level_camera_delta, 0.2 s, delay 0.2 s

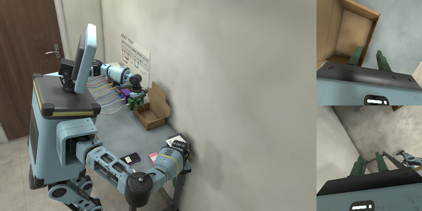R 176 941 659, 7 96 -26, -96 0 -28, 36. L -69 916 1278, 17 96 -21, -78 0 -63, 45. Base. Camera 1907, 4 57 82, 100 -7 0

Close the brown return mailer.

R500500500500500500500 L511526487502514500500
